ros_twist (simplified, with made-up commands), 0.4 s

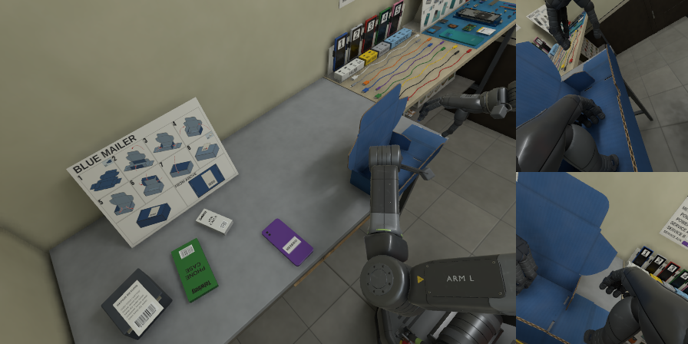R 424 -193 908, 28 22 -94, 95 5 29, 70, tips 15 4 124, 21 89 126, 4 89 125, -12 90 122, -28 91 109. L 422 12 817, 1 0 -100, -33 94 -1, 61, tips 15 -9 124, 21 -85 125, 4 -85 125, -12 -84 122, -27 -87 109. Base. Camera 177 598 1575, 57 -31 -76, -62 -78 -14

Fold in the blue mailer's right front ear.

right_twist: {linear: {x: -0.060, y: 0.021, z: 0.026}, angular: {x: -0.23, y: -0.59, z: -0.12}}
right_gripper: {position: 0.070}
right_thumb: {thumb_x: 0.000, thumb_y: 0.000, thumb_z: 0.000}
right_index: {index_x: 0.000, index_y: 0.000, index_z: 0.000}
right_middle: {middle_x: 0.000, middle_y: 0.000, middle_z: 0.000}
right_ring: {ring_x: 0.000, ring_y: 0.000, ring_z: 0.000}
right_little: {little_x: 0.000, little_y: 0.000, little_z: 0.000}
left_twist: {linear: {x: -0.001, y: 0.000, z: 0.001}, angular: {x: 0.00, y: 0.00, z: 0.00}}
left_gripper: {position: 0.046}
left_thumb: {thumb_x: 0.000, thumb_y: 0.000, thumb_z: 0.000}
left_index: {index_x: 0.000, index_y: 0.000, index_z: 0.000}
left_middle: {middle_x: 0.000, middle_y: 0.000, middle_z: 0.000}
left_ring: {ring_x: 0.000, ring_y: 0.000, ring_z: 0.000}
left_little: {little_x: 0.000, little_y: 0.000, little_z: 0.000}
cmd_vel: {linear: {x: 0.000, y: 0.000}, angular: {z: 0.000}}
